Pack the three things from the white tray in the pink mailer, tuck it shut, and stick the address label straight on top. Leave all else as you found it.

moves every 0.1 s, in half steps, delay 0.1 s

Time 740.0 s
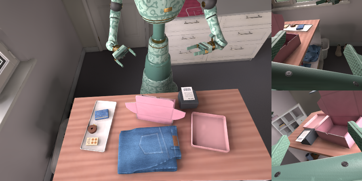C554 R473694461562507422423527442110e452641555 L581696475402507481485536592110e612639529

hold
R497494491502498502500 L502498498493506491500
R492488478503494507500 L505494493482514477497
R487482467502490511500 L508490487470524462500
R484476461504488511500 L511486482460532448500
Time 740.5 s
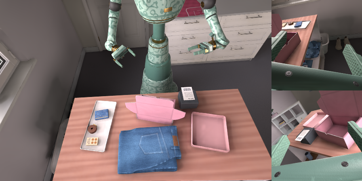C554 R471692457565511424424524439110e448640553 L582695474403521489500548588107e612641534

R481474456506486513500 L514484480455536442500
R480470452505486515496 L516482478453536441496
R477468447505486517500 L519482475451536441500
R477468445505486517500 L521480475451536441500
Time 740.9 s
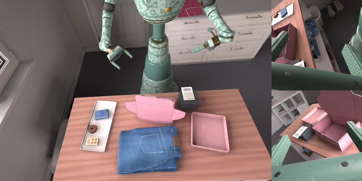C554 R467687448570519431428520433106e440638548 L585692469416554499540564566103e614642538

R477468445505486517500 L523480474453536441500e498504512
R477466447507486516500 L523478472453536441496e494504509
R477466447507486517500 L522476469453536441500e496504511
R477468447507486517497 L524474470453536441500e500506514
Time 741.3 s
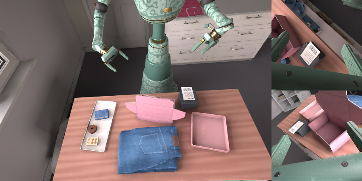C554 R462680436573531440434515427106e428633537 L590687464446584492580553528099e614643540

R477466447507488517500 L524472470453538441500
R477466447507488517500 L524470468451538443497
R477466447507490519500 L526468468451538443500
R477464447509490520500 L526464466451538443500
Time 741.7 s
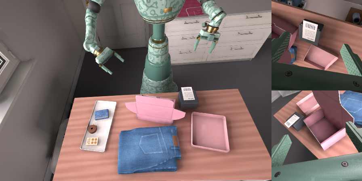C554 R457673425574544449439510421103e419625523 L595681457481593470598517490096e615644544

R476464449509490518500 L524462466451538443500
R476464449507490517497 L522460465451540445496
R476464449507490519500 L520460467453540445500
R476462449508492522500 L520456467453542445500
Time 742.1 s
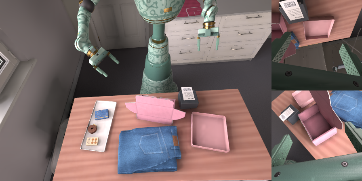C554 R451665412570558458445506417100e413613505 L600672449506577436585462463092e623642550

R476464449509492520500 L520454469452542447500
R474462449507492519500 L518452469452544447496
R474462449507494519500 L515452470452546447500
R474462449506496521497 L513452470454548447500
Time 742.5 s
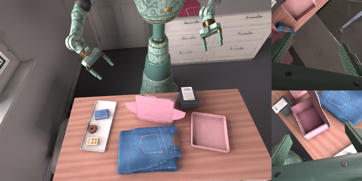C554 R446658403564569465448504414100e413607495 L602663443508551414553425460088e631638554

R478464453505496519500 L511450471456550448500
R479466458505496517500 L511450471458552448496
R482472462505498515500 L509450473460554448500
R485476467504498513500 L508450475462554449500
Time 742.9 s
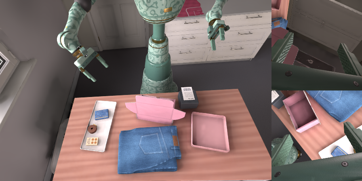C554 R441650392554579470451501413097e419600480 L604651436483519403500402480084e644629554

R492484478503498509500 L508450477466556448500
L508452479469556446495
L505452481471556446500
L505452481473558445500
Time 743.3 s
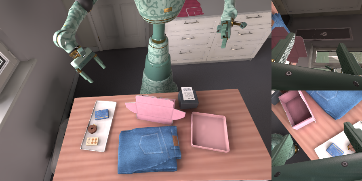C554 R440648389551581472452500413097e422598476 L606643432455510411464407507079e647625552

R500498502 L507452481475558443500
R500498500 L507456481478556441496
L507458483480556440500
L509458483482556440500
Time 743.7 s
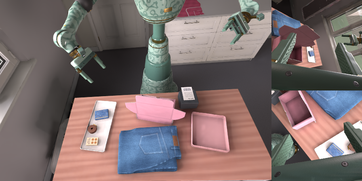C554 R440648389551581472451500413097e422598477 L607634428429522433439434543075e651616539

L511456484482554438500
L513458482483554436496
L515458482485554436500
L518458481485552436500
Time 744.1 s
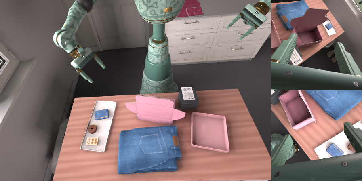C554 R440648389551581472451500413097e422598477 L610625424424549458440471575071e651600522

L517462483485546445500
L513470486489536456500
L507480493493522470500
hold
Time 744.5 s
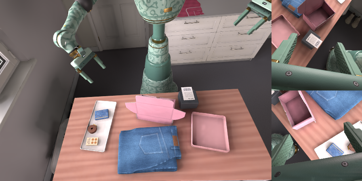C554 R440648389551581472451500413097e422598477 L613618420437574474461499592071e645581507

L502498500
hold
hold
B501498499
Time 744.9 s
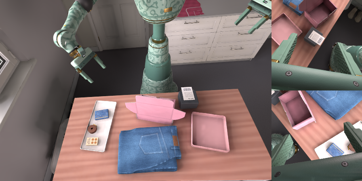C554 R440648389551581472451500413097e422598477 L614618420438574474462500592071e645581507

B505495497
B510489494
B514484492
B518479489
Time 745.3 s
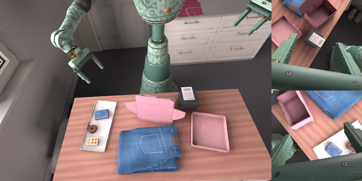C554 R435648386550581471450500413097e418598474 L609618415438574475463500593071e641581500

B521476488
B523474486
B524473486
B524473486
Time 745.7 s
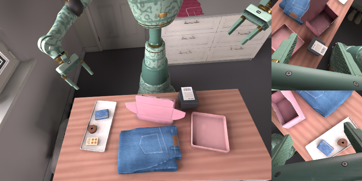C554 R422648379549581469447500415097e410598468 L597618401437574477466500594071e634581488

B523474486
B521476487
B517480490
B513485492
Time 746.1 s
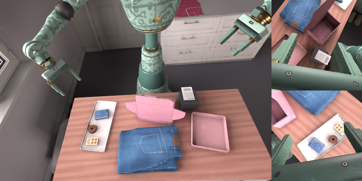C554 R408649371548581468444500417097e399598460 L584618386436574480470500595071e624581471

B509490494
B505495497
hold
hold
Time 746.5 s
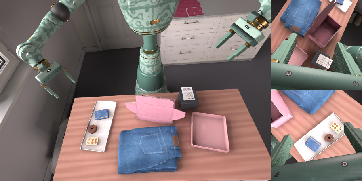C554 R403648368548581467443500418097e394598457 L579618381436574481471500596071e619581464

hold
hold
hold
hold
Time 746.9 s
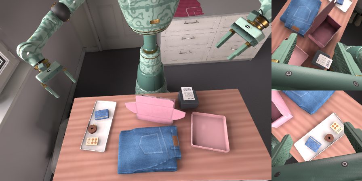C554 R403648369548581467443500418097e394598457 L579618381436574481471500596071e619581464

hold
hold
L500500502
R500504500 L500504502
R500512500e498508500 L500512500e500512500
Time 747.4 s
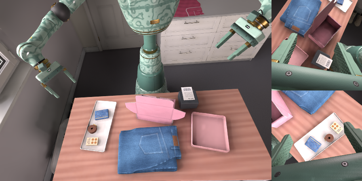C554 R403648369548581467443500418097e394598457 L579618381436574481471500596071e619581464

R500520502e496516501 L500520500e500520500
R500528502e496524501 L500528500e502528500
R500532500e496530499 L500532500e502534500
R500540500e496538499 L500540502e502542500
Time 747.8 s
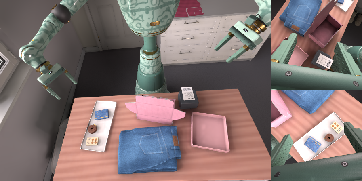C554 R403652369548581467443500418097e394601457 L579622381436574481471500596071e619585464

R500546500e498542500 L500546502e502546500
R500554502e500544500 L502554502e502550500
R500550502e500542500 L502552502e502548500
R500542502e498538500 L500542500e502542500
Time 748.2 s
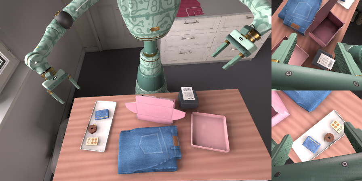C554 R403663368548581467443500418097e393610457 L579633381436574481471500596071e620595464

R500540502e498538500 L500538500e502540498
R500540500e498540500 L500538500e502540498
R500540500e498540500 L500540502e504542499
R500542500e498540500 L500544502e504544501
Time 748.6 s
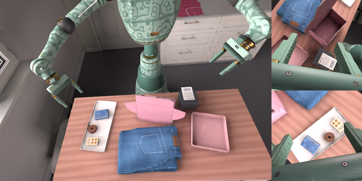C554 R403672369548581467443500418097e393618457 L579642381436574481471500596071e620604464

R500540502e498540500 L502542500e504542499
R500538502e496538499 L500538500e502540498
R500538502e496538499 L500536500e504540499
R500542500e498540500 L500542502e504542499
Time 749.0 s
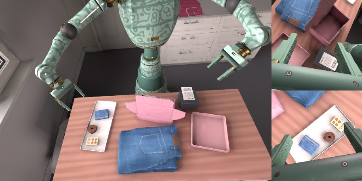C554 R403682369548581467443500418097e392628457 L579652381436574481471500596071e621615464

R502540500e498538500 L500540502e504542499
R502536500e496536499 L500538502e504540499
R500536502e496536499 L500536500e504538499
R500536502e496536499 L500536500e504538499
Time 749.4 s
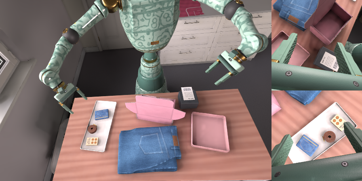C554 R403689368548581467443500418097e392634457 L579659381436574481471500596071e622621464

R500536500e496534499 L500536500e506538499
R500538500e496536499 L502538502e506540499
R500538502e496538499 L502540502e506540499
R500538502e496536499 L500538502e506540499
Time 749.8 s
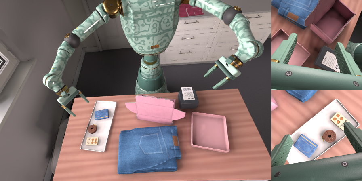C554 R403698368548581467443500418097e391642457 L579668381436574481471500596071e623630464

R500534500e496534499 L498534502e507538497
R500536500e496536499 L500536500e507540497
R500538500e496538499 L502538500e507540497
R500536500e496536499 L500536500e507540497
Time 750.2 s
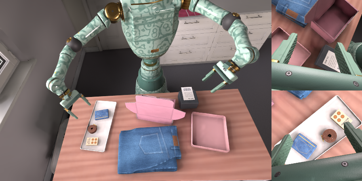C554 R403706368548581467443500418097e391650457 L579676381436574481472500596071e624638464

R500534502e494534499 L500534502e507538497
R500536502e496534499 L500536502e507538497
R502536502e496534499 L500536502e507538497
R502534500e496532499 L500534500e507538497
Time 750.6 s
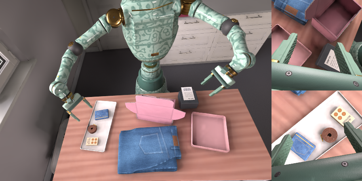C554 R403714368548581467443500418097e390657457 L579684381436574481471500596071e626646463

R500534500e494530499 L500534500e509538497
R498536500e494534499 L500536502e509540497
R500538502e494536499 L500538502e509542497
R502538502e494534499 L500538500e509540497
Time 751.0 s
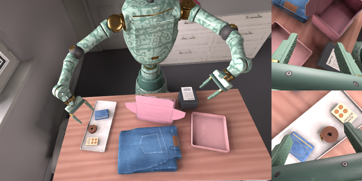C554 R403722368548581467443500418097e389664457 L579691381436574481471500596071e628655463

R500536502e494532499 L502538500e509540497
R500534500e494532499 L502536502e511540498
R502530500e494530499 L500530502e511540498
R500526502e492528501 L500526502e511538496
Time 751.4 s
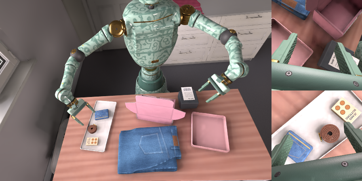C554 R403729368548581467443500418097e388671457 L580699381436574481471500596071e630663463

R500518502e494520501 L500516502e509528497
R500512502e496512499 L500510502e504516499
hold
R500500502
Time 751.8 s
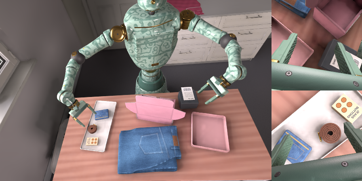C554 R403734369548581467443500418097e386676458 L580704381436574481471500596071e632669462

L500500502
hold
hold
R499520494500500500495
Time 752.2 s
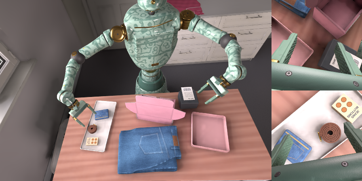C554 R403734369548581467443500418097e386675458 L579704381436574481471500596071e632669462

R498544486500498500487
R496566477502498502500
R496578475502498502500
R498570479
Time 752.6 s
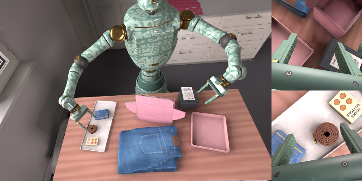C554 R403744365548582468444500417084e390681453 L579704381436574481471500596071e632669462

R498558487
R497544495500500502500
R498536498500500502497
R498522500
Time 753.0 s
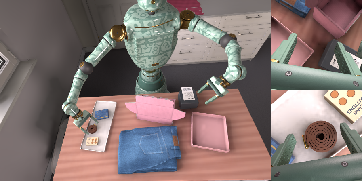C554 R402756362548582468444500417084e398688445 L579704381436574481471500596071e632669462

R500510500
hold
hold
R500498502500500500477
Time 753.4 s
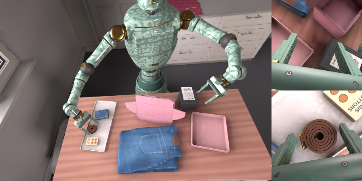C554 R402758362548582468444500417081e400689444 L579704381436574481471500596071e632669462

hold
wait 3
R500500500500500500490
hold
hold
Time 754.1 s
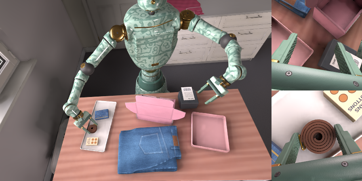C554 R402758362548582468444500417064e400689444 L579704381436574481471500596071e632669462

R507474505
R518448513500498500500
R541440531500496500500
R569444548500494498500
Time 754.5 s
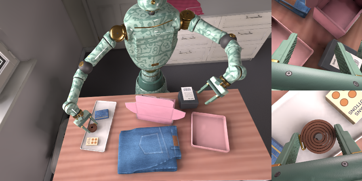C554 R404753363547582468445500417064e396687448 L579704381436574481471500596071e632669462

R585456557502492498500
R593468563502490498500
R594474565503490496500
R593476563503492496500
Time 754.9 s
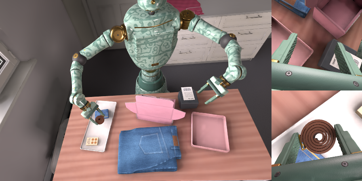C554 R420744374549583471449500414064e386678460 L579704381436574481471500596071e632669462

R595476563502492498500
R595478561502490498500
R595478559502490498500
R596478555500492498500
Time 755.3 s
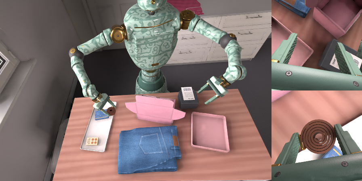C554 R440739387551582475454502411064e383672464 L579704381436574481471500596071e632669462

R599478550500492498500
R602478544500490498500
R606478531500490498500
R608480519500490498500
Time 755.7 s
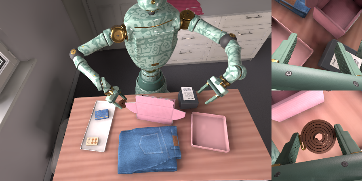C554 R464734399554582480461503408064e386678460 L579704381436574481471500596071e632669462

R608486507498490500500
R610490497498490500500
R612496489498490500500
R610500485498490500500
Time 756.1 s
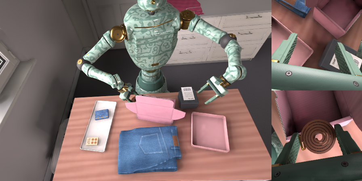C554 R485731400555582483467502406064e395689451 L579704381436574481471500596071e632669462

R609506480498490502500
R603508479498492502500
R586508482498494500500
R563508487498494500500
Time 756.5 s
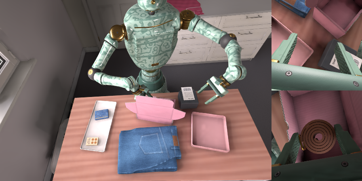C554 R510733395555582486474501403064e418699435 L580704381436574481471500596071e632669462

R534504494
hold
hold
hold
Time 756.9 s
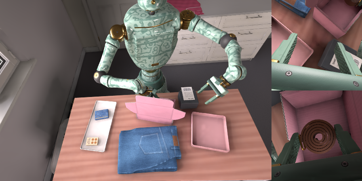C554 R517734394556582486476500403064e422700433 L580704381436574481471500596071e632669462

hold
hold
R500518500
R500540500
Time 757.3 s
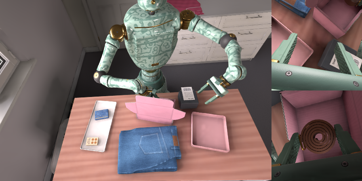C554 R517734394556582486476500403064e422700433 L580704381436574481471500596071e632669462

R500562502
R500576502
R500576502
R500564502
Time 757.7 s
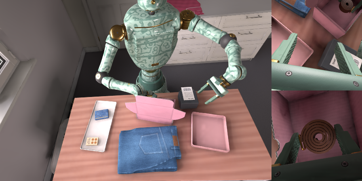C554 R517750394556582487477500403064e423706437 L579704381436574481471500596071e632669462

R500546502
R498532500
R498518500
R500508502500500500513
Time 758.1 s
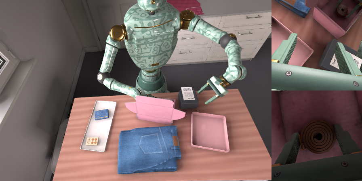C554 R517757394556582487476500403064e424709439 L579704381436574481471500596071e632669462

hold
hold
hold
hold
hold
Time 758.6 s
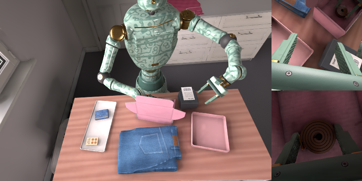C554 R517758394556582486476500403077e424709439 L579704381436574481471500596071e632669462

R500498500
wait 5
R500498502
hold
hold
R496480501500502500500
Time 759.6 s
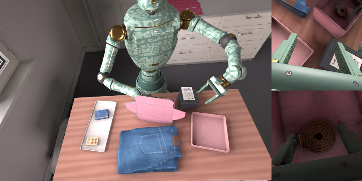C554 R517758394556582487476500403077e424709439 L579704381436574481471500596071e632669462

R492458501500504500500
R477436502500510500500
R461426503500516502500
R436426507500524502500
